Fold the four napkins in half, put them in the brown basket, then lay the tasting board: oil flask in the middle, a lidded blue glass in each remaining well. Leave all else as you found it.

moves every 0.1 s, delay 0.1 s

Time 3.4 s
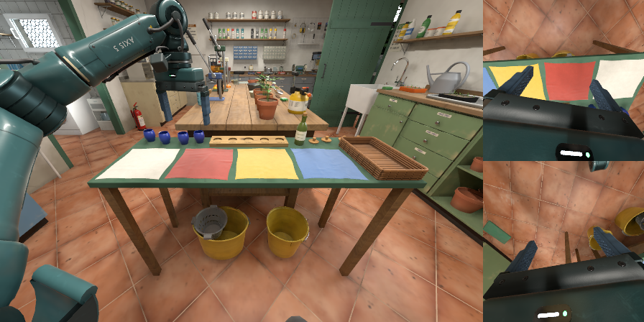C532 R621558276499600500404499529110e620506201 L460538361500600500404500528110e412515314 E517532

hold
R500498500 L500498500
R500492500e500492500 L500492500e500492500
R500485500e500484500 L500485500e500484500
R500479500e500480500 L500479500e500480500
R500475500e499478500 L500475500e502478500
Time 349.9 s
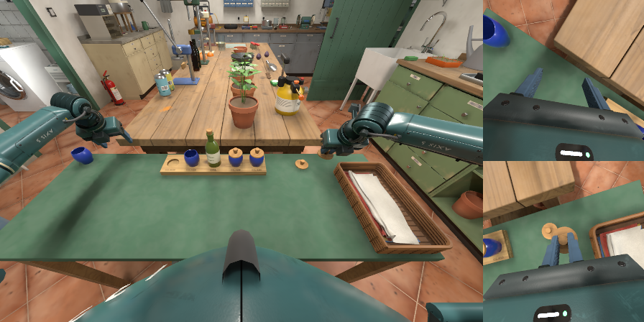C545 R574595358504587550600500493017e622540275 L376600375485591540594500535078e379557279 E500545

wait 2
B500503500
B500508500
B499515500
B499520500
B499525499
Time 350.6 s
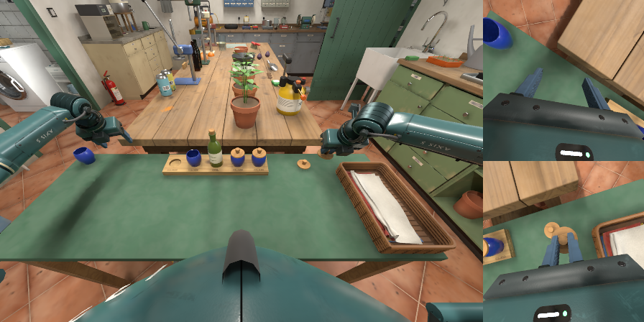C545 R574595358504587550600500493017e621540275 L376600375485591540594500535078e378557279 E500545

B500529499
B499532499
B499533500
B499534500
B499535499
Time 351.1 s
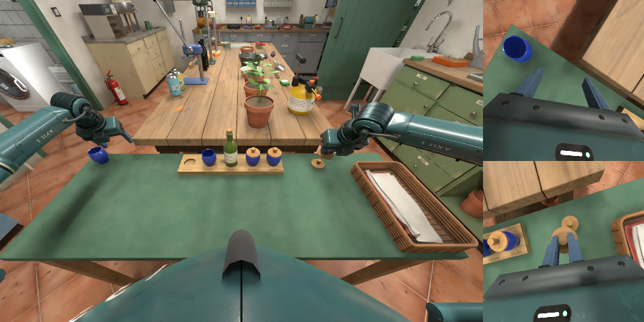C545 R574595358504587550600500493017e620540275 L376600375485591540594500535078e377557279 E500545

L500500500 B499534499
R500500500500500500497 B499531499
R500500500500500500497 B499527500
R501501500500500500497 B499523500
R500500500500500500497 B500519500
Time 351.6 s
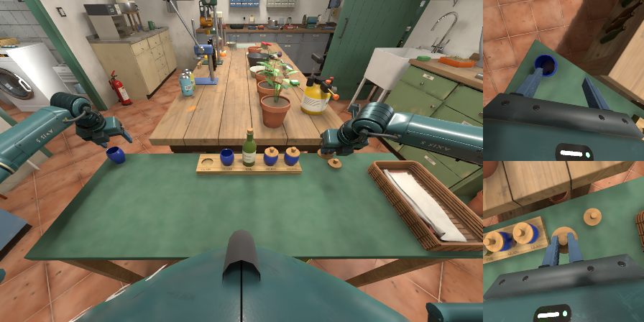C545 R574595358504587550600500493017e620540275 L376600375485591540594500535078e377557278 E500545

B500514499
R501500500500500500497 B500508499
R501500500500500500497
hold
R500500500500500500497
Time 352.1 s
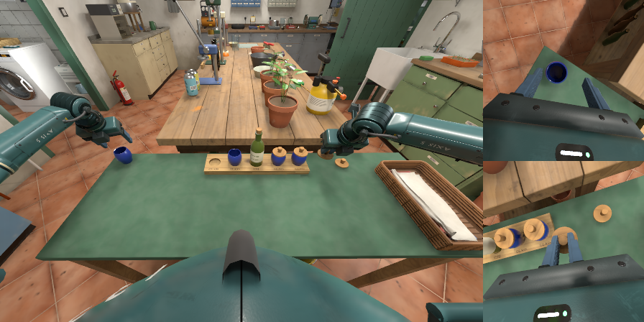C545 R574595358504587550600499493017e622540275 L376600375485591540594500534078e379557279 E500545

R500500500500500500497
R500500500500500500497
R500500500500500500497
R500500500500500500497
R500500500500500500497
R500500500500500500497
R500500500500500500497
R499500500500500500497
R498500499500500500497 L499501500
R496499498500500500497
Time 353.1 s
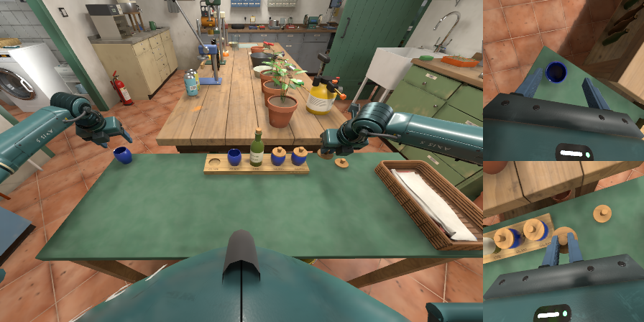C545 R573595358504587550600499493017e621540275 L376600375485591540594500535078e379557278 E500545

R493499496500501500497 L498502501
R489499495500501500497 L496504502
R486499493500501500497 L496505502
R483498492500502500500 L495506502
R481498491500502500497 L495506502
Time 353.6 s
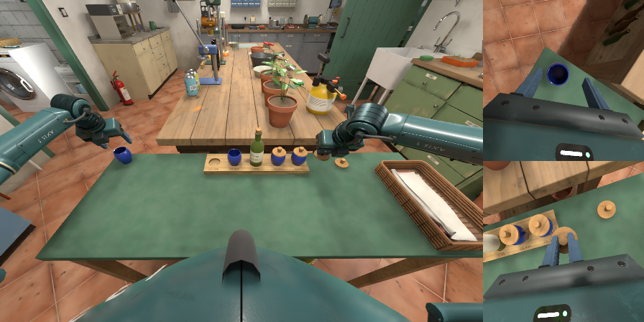C545 R568594355505587550600499491017e620540277 L374602376485591540594500534078e379557279 E500545

R478498490500502500497 L495507502
R476498490500502501497 L495507501
R475497490500502501497 L496507501
R473498491500502500497 L497507501
R472499492500502500497e485498518 L499507501
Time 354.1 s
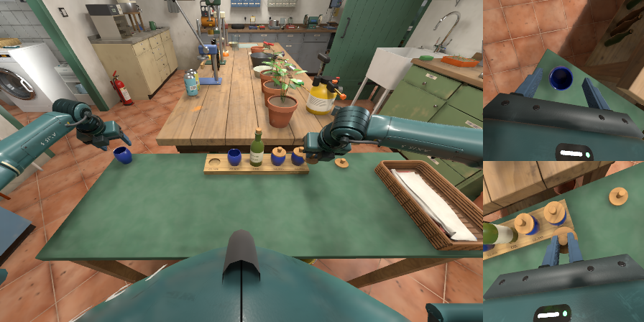C545 R555593350506586550599500487017e615540284 L372606377485591540594500535078e380558280 E500545

R472499493500502500497e483496519 L500508500
R472498494500502500500 L500508500
R472499496500502500497 L499508500
R472500498500503500497 L500507500
R471500500500504500497 L500508500
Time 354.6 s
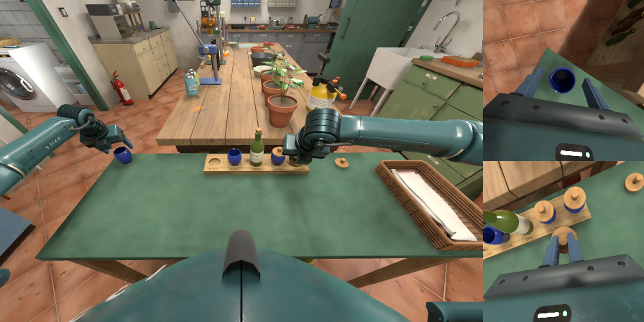C545 R540592347509586550599500483017e604540295 L371610377485591540594500534078e380560280 E500545

R470500500500504501497 L500508500
R470500500500504501497 L500508500
R470500500500504500497 L500508500
R470500499500504500500e469498516 L500509500
R470500499500504500497 L500509500
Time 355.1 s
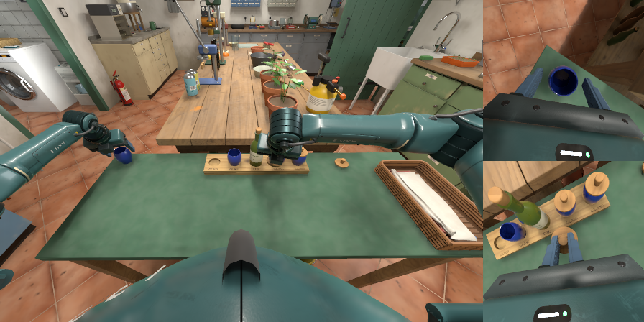C545 R521593346513587549597500474017e588541305 L372615377485591540594500534078e381562280 E500545

R471500500500503500500 L500507500
R471500499500503500500 L500507500
R472500499500504500500 L500506500
R473500500500504500500 L500504500
R474500503500504500500 L500503500
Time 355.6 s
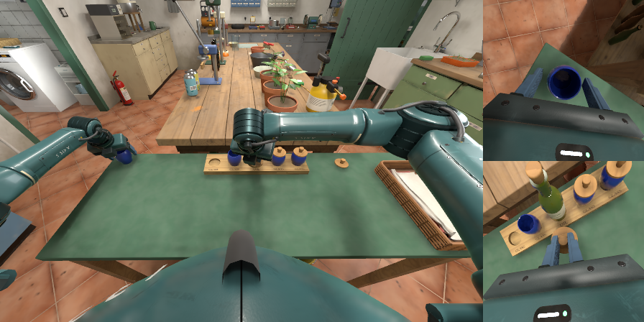C545 R507593346516587547595500468017e571541311 L372619377485591540594500534078e382563280 E500545

R474501507500504500500
R474503514500504501500
R476504519501504501500
R481504523501503500500
R487505523501503500500
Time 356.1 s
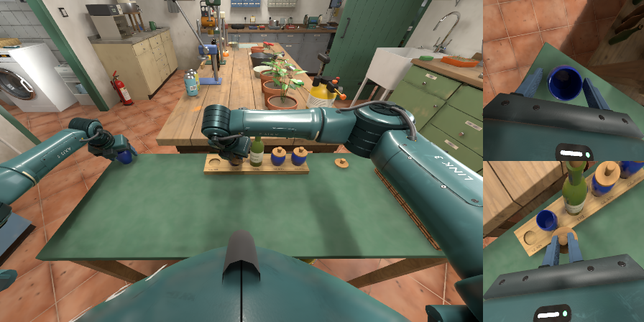C545 R493594353520587546592500461017e554543312 L372619377485591540594500534078e382563280 E500545

R494505522
R499506520
R501506518500500500500
R500506516
R500506514
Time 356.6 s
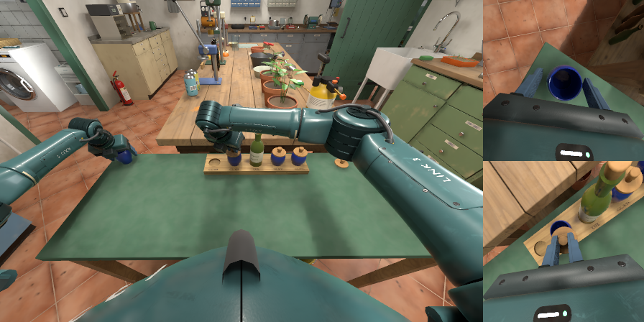C545 R491597365521587545591500458017e549544312 L372619377485591540594500534078e382563280 E500545

R502505511
R501502507
R500501504
hold
hold
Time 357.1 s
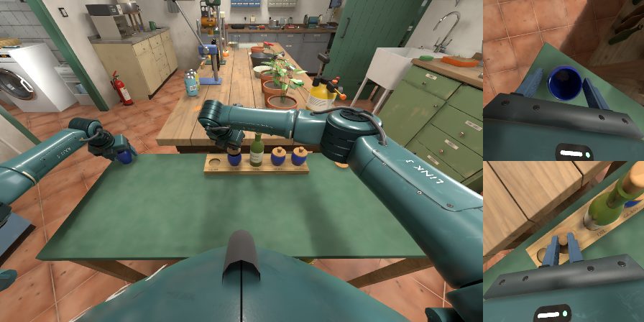C545 R491599369521587546591500458017e548545312 L372619377485591540594500534078e382563280 E500545

hold
R501500500
hold
R501501500
R501503500
R500504500
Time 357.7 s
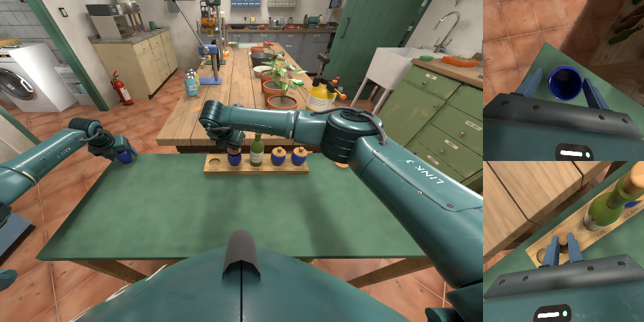C545 R492600369521586546591500458017e548546312 L372619377485591540594500534078e382563280 E500545

R500504500
R500504500
R500504500
R500504500
R500503500
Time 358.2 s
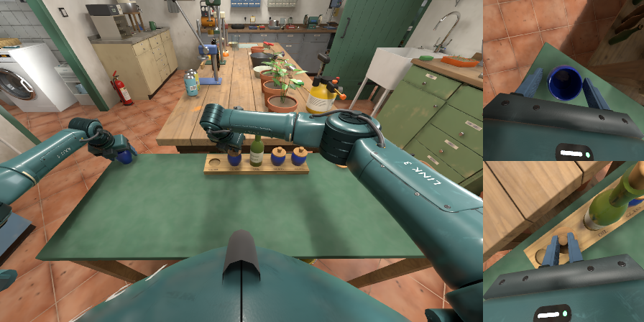C545 R492602369521586546591500458017e548547312 L372619377485591540594500534078e382563280 E500545

R500503500
R500504500
R500503500
R500500500
hold
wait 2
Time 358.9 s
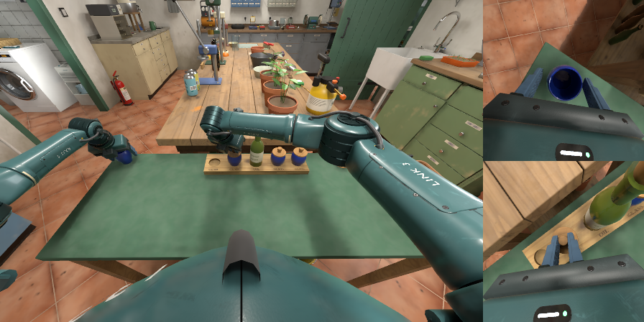C545 R492603369521586546591500458017e548547312 L372619377485591540594500534078e382563280 E500545

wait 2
R500500500500500500519 L500500500500500500497
hold
L500500500500500500497
L500500500500500500497
hold
L500500500500500500497
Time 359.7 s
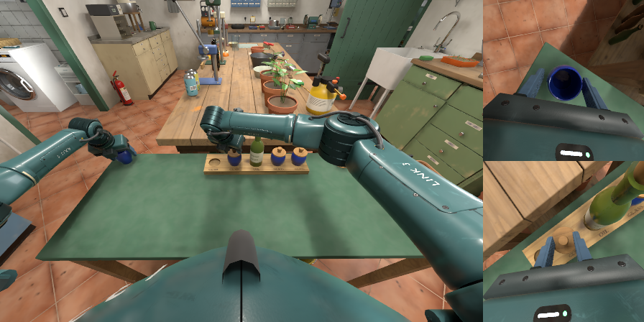C545 R492603369521586546591500458036e548547312 L372619377485591540594500534072e382563280 E500545

hold
L500500500500500500497
hold
L500500500500500500497
hold
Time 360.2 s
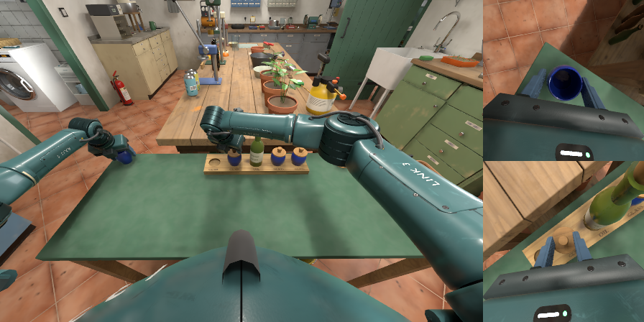C545 R492603369521586546591500458036e548547312 L372619377485591540594500534063e382563280 E500545

L500500500500500500497
hold
L500500500500500500497
hold
L500500500500500500497
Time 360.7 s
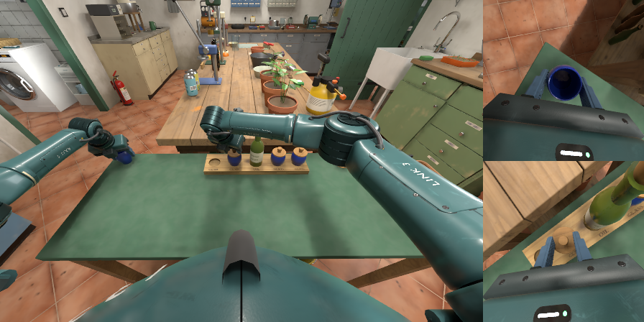C545 R492603369521586546591500458036e548547312 L372619377485591540594500534058e382563280 E500545

hold
L500500500500500500497
L500500500500500500497
L500500500500500500497
L500500500500500500497
L500500500500500500497
L500500500500500500497
L500500500500500500497
L500500500500500500497
L500500500500500500497
L500500500500500500497
L500500500500500500497
R499499500 L500499500500500500497
R499496499 L500497500500500500497
R498492498 L500494500500500500497
R498490496 L500490500
R498488494 L500488500
R498487493 L500486500
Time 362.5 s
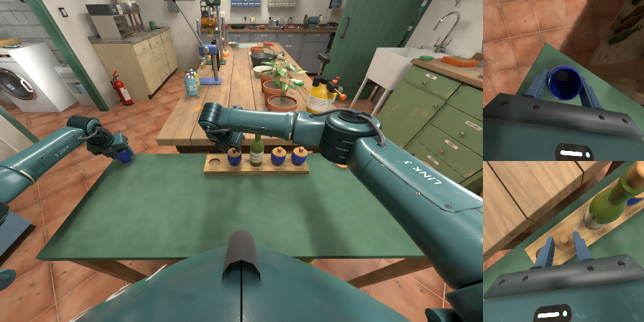C545 R491599368521586546591500458036e548545312 L372616377485591540594500534058e381562280 E500545

R500488489 L500487500500501500500
R503490483500499500500 L501489500500502500500
R507492477499498500500 L505491499500505500500
R511492472 L510491498500507500500
R515493470500499500500 L516492497500508500500
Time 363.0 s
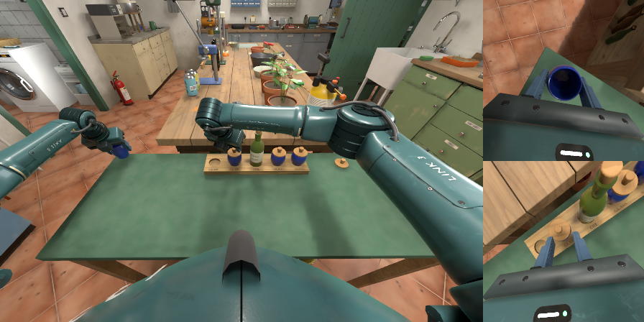C545 R493593358520587546592500460036e555542312 L373610376487591540596500529058e380560279 E500545

R518495471500498500500 L521492496500509500500
R521497479499498500500 L526493494500509500500
R522499489499498500500 L530494494500509500500
R525500496500498500500 L531496494500509500500
R528501498500498499500 L532497494500509499500
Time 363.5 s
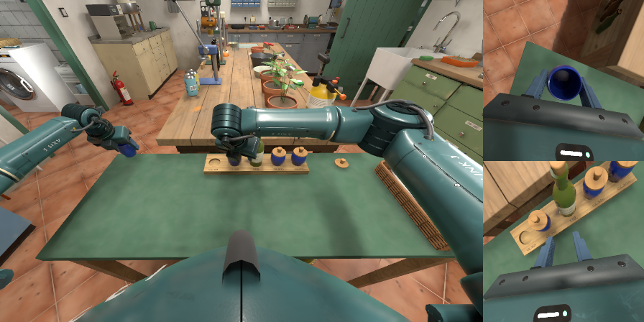C545 R503591347518587547593501464036e570542311 L387606374494590542599501513058e378559276 E500545

R531500499499498499500 L531498495499509499500
R534500499499498500500 L529499496499509500500
R537500499500498500500 L528499497500510500500
R538500499500498500500 L527499497500510500500
R537500500500498500500 L526499498500509500500
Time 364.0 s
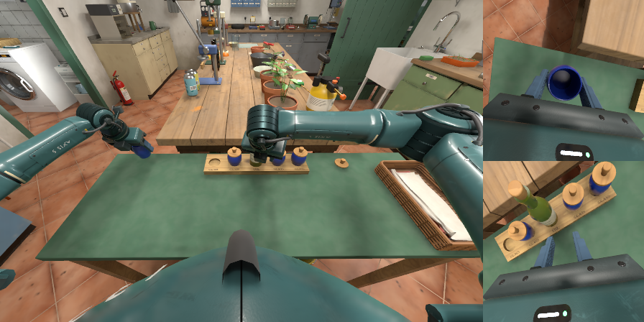C545 R522591346516587547595500468036e589541305 L403606371502591542600500495058e379560277 E500545

R537501500500498500500 L526500498500509500500
R536501500500498500500e532496480 L526500497500510500500
R535500501500498499500 L526500497500510499500
R535500502 L527500498500510499500
R534501503500499500500 L527500498500509500500
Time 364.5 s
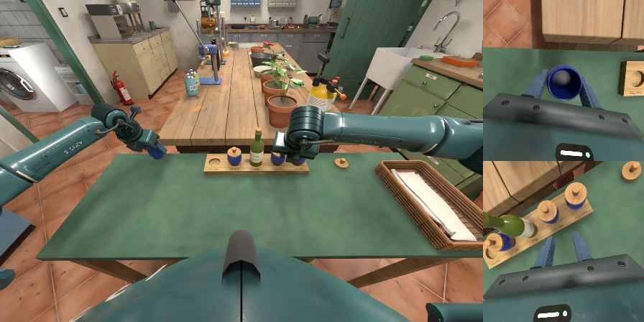C545 R542591347514587548596500471036e606540294 L417606370510591541597500477058e381562280 E500545

R533502505 L526499498500509500500
R533503506500499500500 L526499498500510500500
R534504508500498500500 L526500498500510500500
R534505510 L527500498500509500500
R533505511500499500500 L526499499501509500500
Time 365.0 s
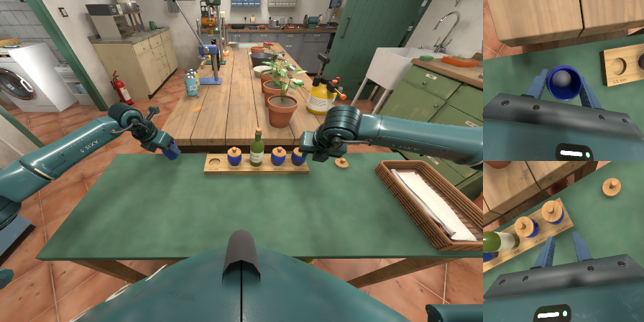C545 R560593350513587548597500474036e617541281 L432606369517591538591500459058e385563284 E500545

R532506511500499499500e511497485 L526500499501510500500
R532507512500499499500 L526500499500509500500
R531506513500499500500 L526500500500508500500
R531507512500498500500 L526501500500508500500
R530507513 L526502500500508500500
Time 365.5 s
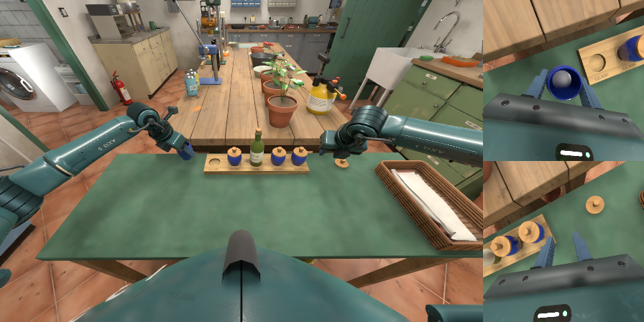C545 R580597357512587548597500477036e622541274 L448606368524591535582500443058e391565289 E500545

R528508513500499500500 L526503500500507500500
R527509513500499500500 L525503501500507500500
R525509513500499500500 L523503501500507500500
R523510513 L521504501500506499500
R520511513 L519505501500506499500
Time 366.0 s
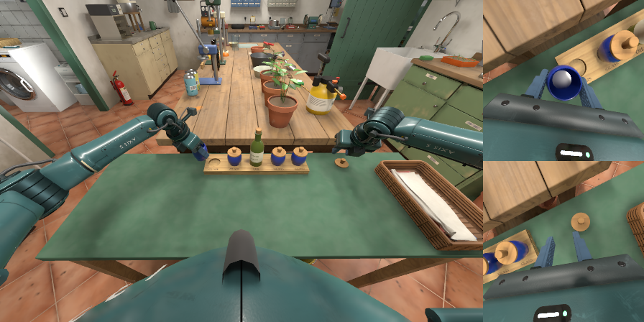C545 R593601364511587549598500478036e623543272 L460608369528591531575500433058e398567294 E500545

R518511512500499500500 L517505500500505500500
R516510510 L514504500500503500500
R513510507 L512505500500502500500
R510509505 L509505501
R508507504 L507505501500500500497
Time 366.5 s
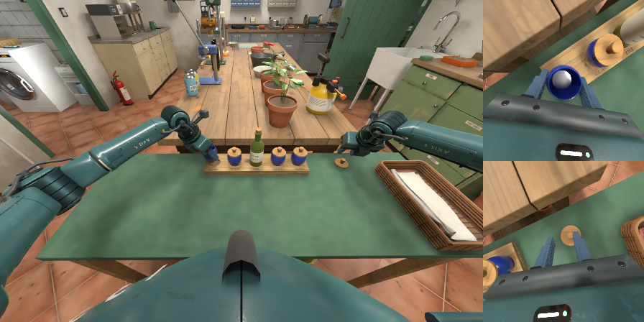C545 R602607370510587549598500479036e622545274 L468610369530591529570500428058e403568297 E500545

R505505502 L505504500500500500497
R503504501 L503503500500500500497
hold
hold
hold
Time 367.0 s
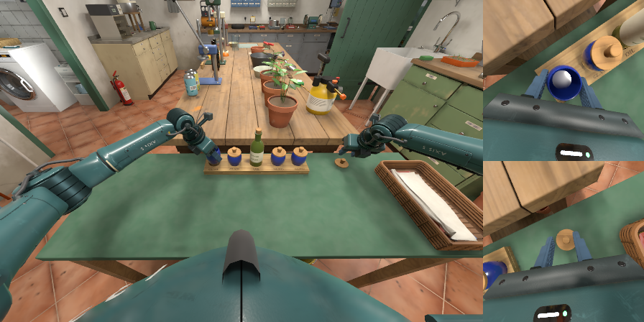C545 R604609370510587549598500479036e622546274 L470612369530591529570500428058e404569297 E500545

hold
L500500500
L500501500
L500503500
L500504500
L500504500
L500503500
